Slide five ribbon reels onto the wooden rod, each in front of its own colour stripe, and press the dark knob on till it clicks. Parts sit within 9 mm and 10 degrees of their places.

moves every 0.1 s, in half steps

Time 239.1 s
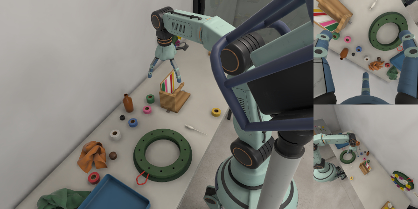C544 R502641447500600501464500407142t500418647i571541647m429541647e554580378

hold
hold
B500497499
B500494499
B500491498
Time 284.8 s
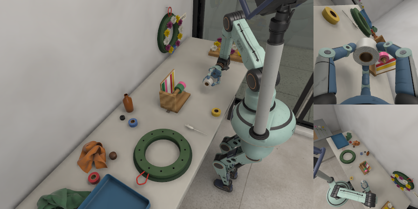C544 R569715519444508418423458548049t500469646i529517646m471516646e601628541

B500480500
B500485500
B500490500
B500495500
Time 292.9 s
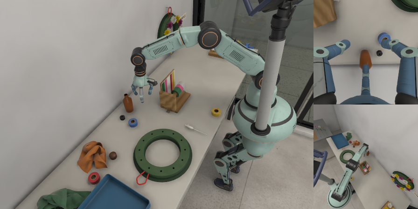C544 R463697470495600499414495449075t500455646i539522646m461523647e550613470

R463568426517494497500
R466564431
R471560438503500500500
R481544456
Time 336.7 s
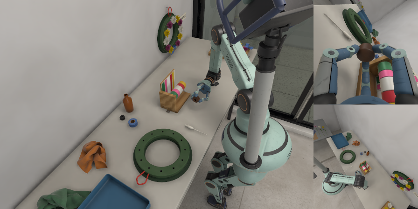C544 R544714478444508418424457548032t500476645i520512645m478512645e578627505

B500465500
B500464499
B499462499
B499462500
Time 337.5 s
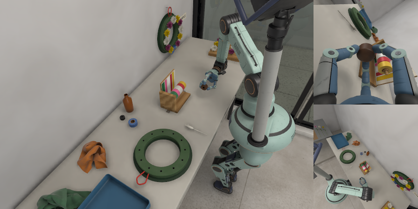C544 R561714507444508418424457548032t500476645i520512645m478512645e595627532

B499470500
Ri465476472 B499473500
R500500497 B500477500
B500480500
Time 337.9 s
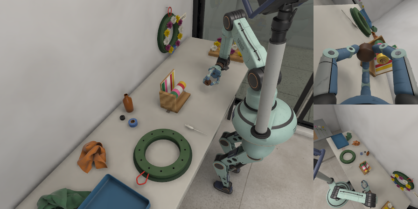C544 R569714518444508418424457548032t500476645i520512645m479512645e602627542

B500484500
B500488500
B500492500
hold
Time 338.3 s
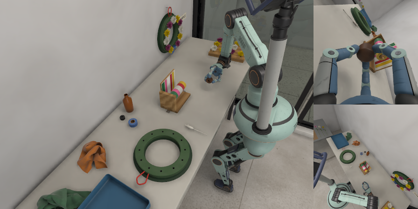C544 R571715522444508418424457548032t500476645i521512645m479512645e605627547

hold
hold
R496496507
R490494521
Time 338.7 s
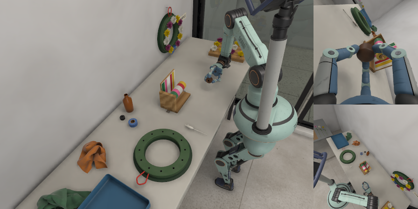C544 R571714523444508418424457548032t500476645i521512645m479512645e605627547

R478490537
R466486550
R452484559
R440488562
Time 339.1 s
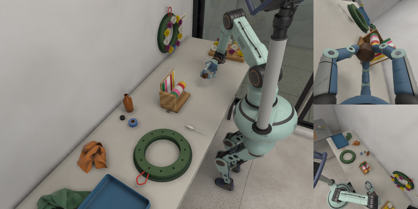C544 R564711533444508418423457548032t500476645i521512645m479512645e602628547

R427496555
R420504542499502499500
R424514518
R434520500
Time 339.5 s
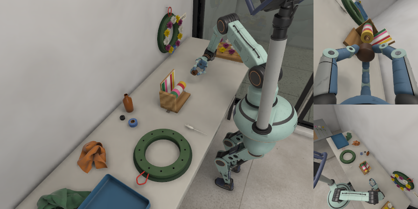C544 R547712542444508417423458548032t500476645i521512645m479512645e594635547

R459518488
R480510486
R491506492
R497502497
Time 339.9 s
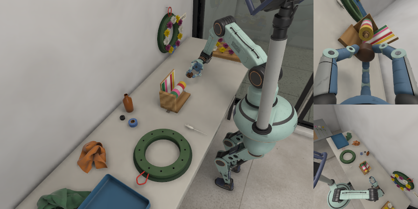C544 R541714540444508418423458548032t500476645i521512645m479512645e590637546

Rt499533481i465477473
hold
R499500499
R494502492
R488502480
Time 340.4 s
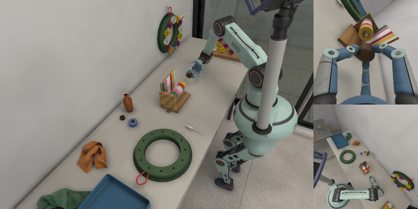C544 R541715539443508418423458549032t500476645i521512645m479512645e590637546

R477502461500498500500
R466502445
R462502438
R465502441
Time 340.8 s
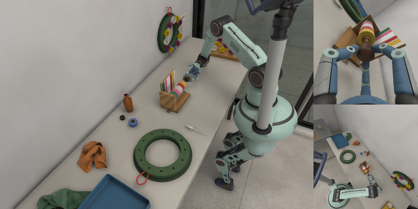C544 R534715529444508417423458548032t500476645i521512645m479512645e584634542

R471500455
R481500471
R487500479
R490500482
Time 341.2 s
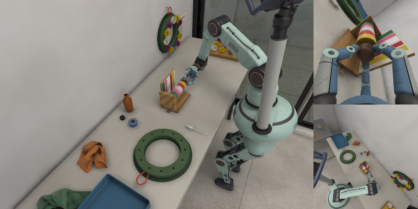C544 R529715521444508417423458548032t500476645i521511645m479512645e580632538

R490500485
R488500483
R485500478
R487500476i463480471m537479472
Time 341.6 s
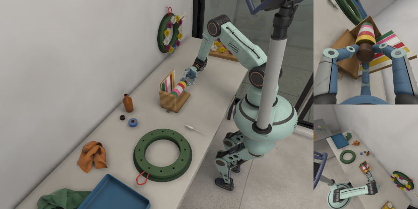C544 R528715520444508418423458548031t500476645i520510644m479512644e579632537

R487500476
hold
hold
hold
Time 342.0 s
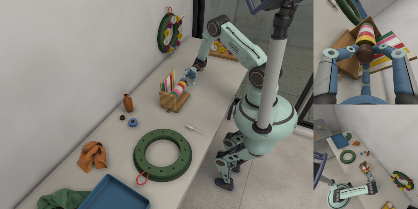C544 R528715519444508418423457548031t500477645i519511643m480513644e579631537

R494502489
R500502497
R501502501501500499500
R504502504
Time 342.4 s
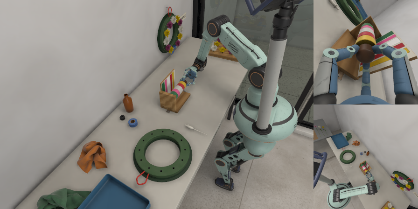C544 R528715519444508417423457548031t500477645i519512644m480513645e579632537

R504502504
hold
hold
R501500501500500500500t500532481m537477471
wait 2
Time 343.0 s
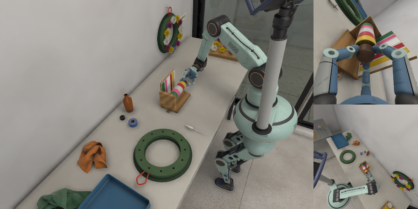C544 R528715519444508417423457548031t500477645i519512644m480513645e579632538

hold
R500500500500500500500
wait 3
Rt500524488i473484483m528483482
Rt500507497i491495496m509494496
Rt500499500i501500500m499500500
Rt500497500i502501500m498502500
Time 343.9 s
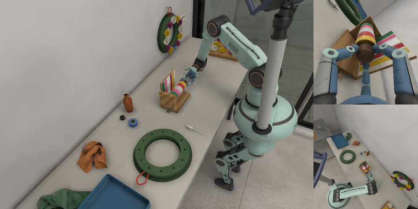C544 R528715519444507417423457548034t500475646i521512644m478513645e579632538

Rt500495500i504503500m496502500
Rt500493500i506504501m494503500
Rt500493501i508504502m494502501
Rt500496501i505503502
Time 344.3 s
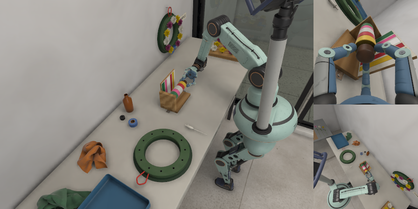C544 R528715519444508417423457548047t500468646i526516645m473516645e579632538

R503500503i503501501
R512500517501500499500
R520500534t500492500i507504500m493504500
R534496555t500488500i511506501m489506501
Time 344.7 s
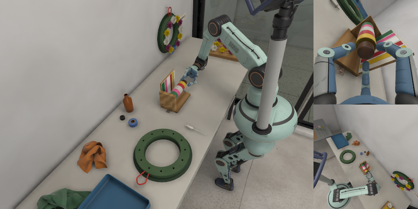C544 R530715523444509418423458548053t500465647i530517646m470517646e581632539

R544488570
R548470580
R548452577
R541440564
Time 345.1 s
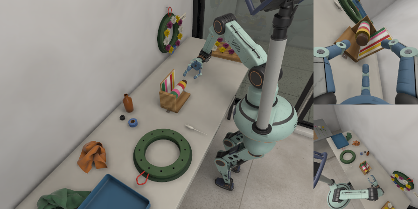C544 R541709540444509418423458548074t500455647i539522647m461522647e590632544

R531440549
R520450534
R512470520
R506486508
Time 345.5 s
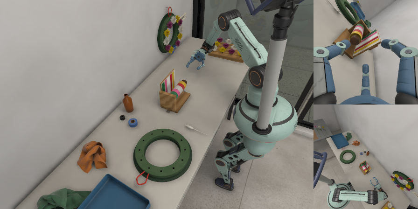C544 R546698547444509418423458548075t500455647i539523647m461523647e595627544

hold
hold
hold
hold
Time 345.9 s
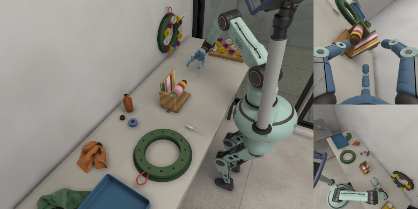C544 R546698548444509417423458548075t500455647i539523647m461523647e596627544

hold
hold
hold
hold
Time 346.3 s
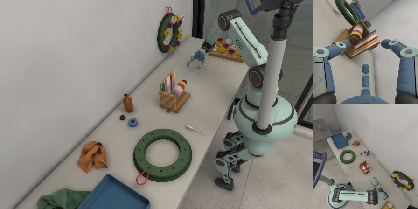C544 R546698548444509417423458548075t500455647i539523647m461523647e595627544

done
